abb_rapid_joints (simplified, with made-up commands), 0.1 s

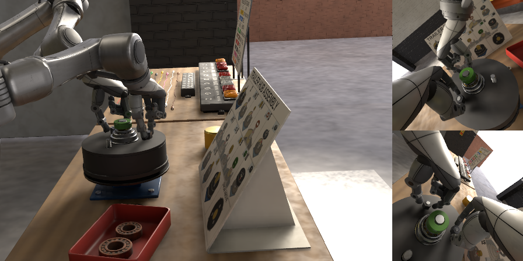R joints 92 48 -72 102 98 -55 5, 650 6 139, 1 0 -100, 35 94 0, 11, tips 15 31 134, 17 69 135, 7 48 71, -11 44 63. L joints 114 55 -99 133 68 -72 110, 563 56 139, 0 -1 -100, -100 -3 0, 12, tips 15 -30 134, 17 -70 135, 7 -48 72, -11 -45 63. Torso joints 544. Base. Camera 788 -1104 487, -2 95 -30, 100 1 -4
T_ROB_R: MoveAbsJ [92.3,48.1,-72.3,102.0,97.9,-54.7,4.5], v10, fine, tool0;
T_ROB_R: g_MoveTo 11.2;
T_ROB_R: Set_thumb [15.4,31.1,133.9];
T_ROB_R: Set_index [17.4,69.3,134.8];
T_ROB_R: Set_middle [7.2,47.6,71.2];
T_ROB_R: Set_ring [-11.2,44.3,62.6];
T_ROB_L: MoveAbsJ [113.7,54.9,-99.0,133.2,67.6,-72.2,110.1], v10, fine, tool0;
T_ROB_L: g_MoveTo 12.4;
T_ROB_L: Set_thumb [15.3,-30.4,133.6];
T_ROB_L: Set_index [17.3,-70.2,135.0];
T_ROB_L: Set_middle [6.8,-47.7,71.8];
T_ROB_L: Set_ring [-11.1,-44.8,62.7];
Set_torso [543.9];
Set_base [0.0,0.0,0.0];

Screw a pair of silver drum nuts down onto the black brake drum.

T_ROB_R: MoveAbsJ [88.9,41.3,-62.3,87.3,115.2,-70.3,-33.3], v600, fine, tool0;
T_ROB_R: g_MoveTo 11.3;
T_ROB_R: Set_thumb [15.3,31.3,133.8];
T_ROB_R: Set_index [17.5,69.8,134.8];
T_ROB_R: Set_middle [7.2,47.6,72.7];
T_ROB_R: Set_ring [-11.2,44.3,64.1];
T_ROB_L: MoveAbsJ [117.7,46.5,-98.8,128.3,80.6,-86.3,133.2], v400, fine, tool0;
T_ROB_L: g_MoveTo 12.7;
T_ROB_L: Set_thumb [15.7,-29.8,133.6];
T_ROB_L: Set_index [16.4,-71.9,135.0];
T_ROB_L: Set_middle [6.8,-46.2,75.3];
T_ROB_L: Set_ring [-11.1,-43.8,67.7];
Set_torso [542.5];
